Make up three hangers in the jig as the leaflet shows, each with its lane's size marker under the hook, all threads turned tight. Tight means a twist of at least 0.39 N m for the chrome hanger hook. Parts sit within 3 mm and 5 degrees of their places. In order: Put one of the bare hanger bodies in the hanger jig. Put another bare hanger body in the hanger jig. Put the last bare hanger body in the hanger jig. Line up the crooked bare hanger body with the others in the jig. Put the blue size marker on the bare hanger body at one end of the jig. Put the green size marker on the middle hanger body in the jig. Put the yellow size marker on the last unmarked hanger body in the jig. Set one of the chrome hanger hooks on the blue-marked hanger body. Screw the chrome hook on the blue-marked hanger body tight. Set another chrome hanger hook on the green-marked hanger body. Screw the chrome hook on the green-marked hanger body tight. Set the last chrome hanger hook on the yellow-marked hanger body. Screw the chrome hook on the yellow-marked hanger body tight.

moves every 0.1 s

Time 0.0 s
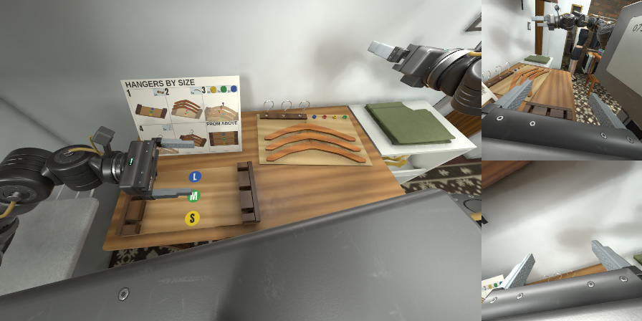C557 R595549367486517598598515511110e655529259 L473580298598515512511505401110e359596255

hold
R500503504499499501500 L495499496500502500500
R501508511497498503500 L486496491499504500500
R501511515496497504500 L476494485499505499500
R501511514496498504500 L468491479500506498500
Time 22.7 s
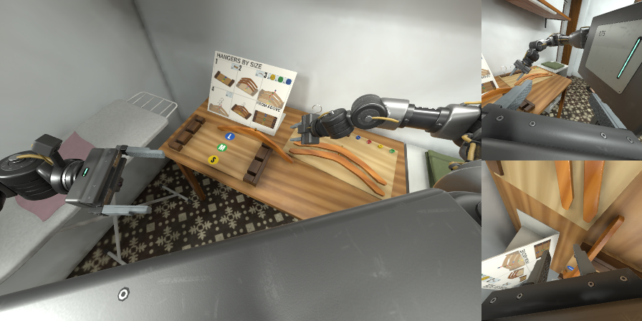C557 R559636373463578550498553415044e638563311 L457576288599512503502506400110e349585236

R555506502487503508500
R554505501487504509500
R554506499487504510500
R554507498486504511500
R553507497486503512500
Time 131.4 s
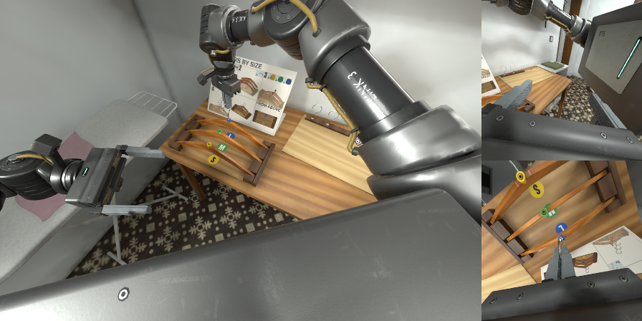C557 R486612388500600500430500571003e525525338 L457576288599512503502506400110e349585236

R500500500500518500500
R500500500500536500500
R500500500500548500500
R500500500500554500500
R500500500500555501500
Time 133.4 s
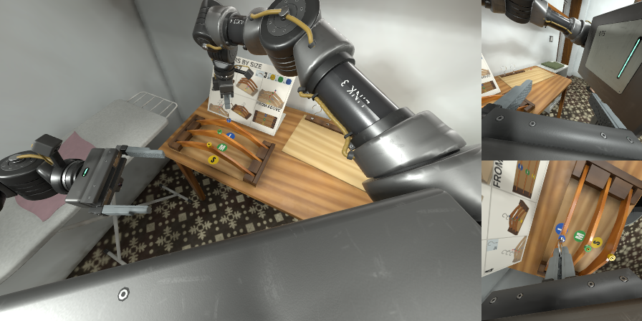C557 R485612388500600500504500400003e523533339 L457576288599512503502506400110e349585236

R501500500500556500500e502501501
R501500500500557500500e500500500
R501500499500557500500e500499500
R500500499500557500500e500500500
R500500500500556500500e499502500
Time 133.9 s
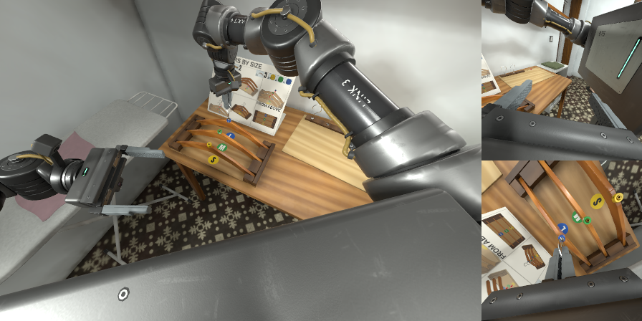C557 R486612388500600500416500446003e524533339 L457576288599512503502506400110e349585236

R500500500500556500500e499502500
R500500500500556500500e498504500
R500500500500553500500
R500500500500533500500
R500500500500513500500
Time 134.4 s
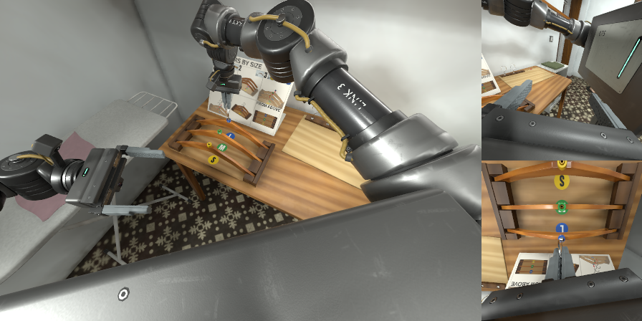C557 R486612388500600500403500524003e522536339 L457576288599512503502506400110e349585236

hold
hold
R501500500500498500540
R501500500500497500540
R500500500500493500540
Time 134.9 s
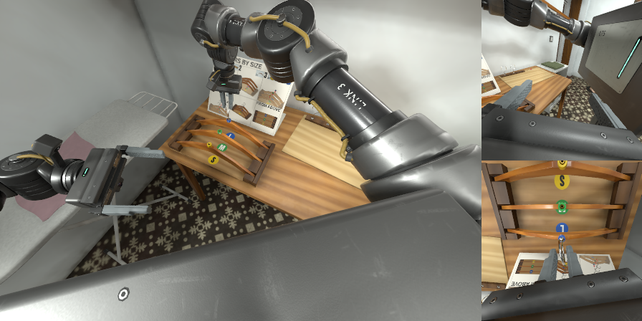C557 R486612388500600500402500522025e522536339 L457576288599512503502506400110e349585236

R500500500500485500540
R500500500500469500529
R501500500500453500500
R500499500500445500500e507485500
R500499500500444500500
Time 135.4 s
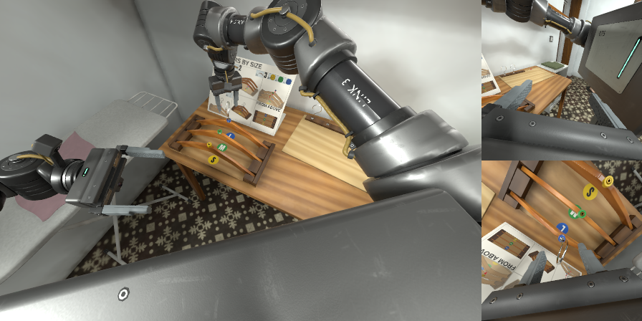C557 R486612388500600500413500451062e524532339 L457576288599512503502506400110e349585236

R500500499500444500500
R500500499499443500500e502497500
R500500500499444500500e500501500
R500501500500444500500e500501500
R500500500500444500500e501500500
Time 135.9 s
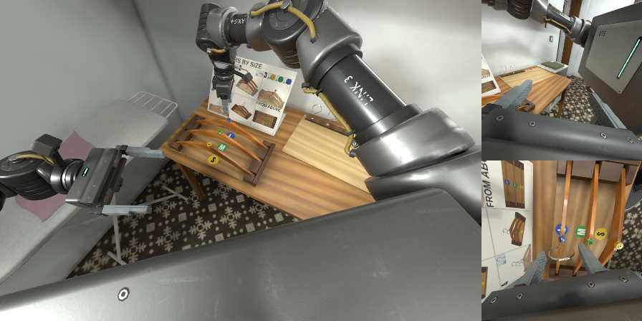C557 R486612388500600500499500400062e525529339 L457576288599512503502506400110e349585236

R500499500500444500500e501500500
R500499500500443500500e500500500
R500500500500443500500e500500500
R500500500500443500500e501499500
R500500500500444500500e501499500
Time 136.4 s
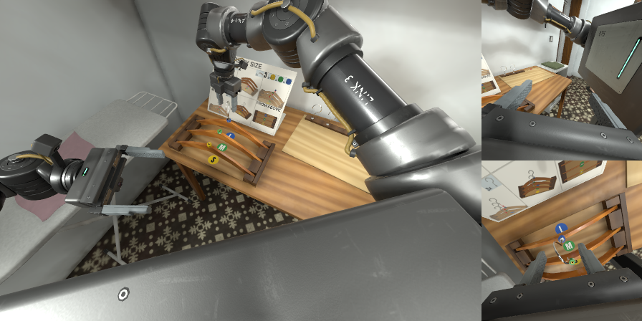C557 R486612388500600500586500449062e525529339 L457576288599512503502506400110e349585236

R501500500500444500500e500499500
R501500500500444500500e501502501
R500500500500444500500e499502500
R500500500500444500500e500501500
R500499500500444500500e500500500
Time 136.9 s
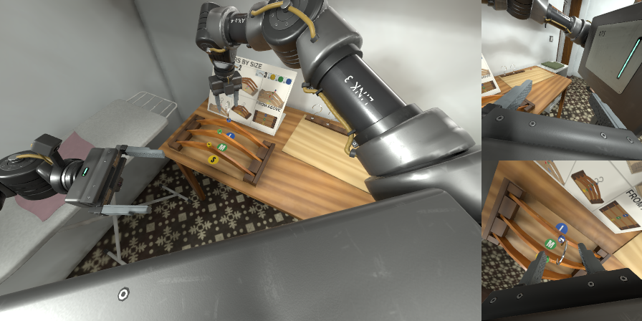C557 R486612388500600500588500548062e525529339 L457576288599512503502506400110e349585236

R500499500500443500500e501499500
R500500500500444500500e501499500
R500500500500444500500e500500500
R500500500500443500500e500500500
R500500499500443500500e499500500
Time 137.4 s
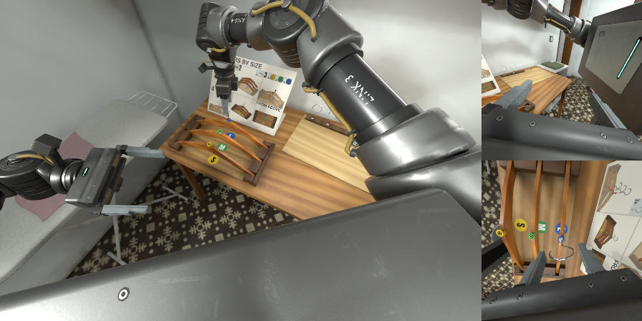C557 R486612388500600500502500600062e525529339 L457576288599512503502506400110e349585236

R501500500500444500500e499500500
R501500500500446500460
R500500500500455500460
R500499500500467500460
R500499499499482500500
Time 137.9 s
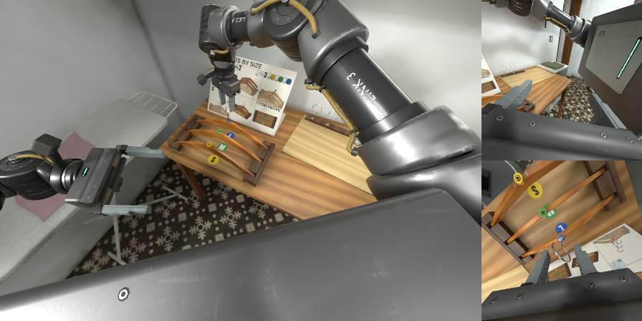C557 R486612388500600500430500571039e525526338 L457576288599512503502506400110e349585236

R500500500500494500460
R500500500500500500468
hold
hold
R501500500500503500500
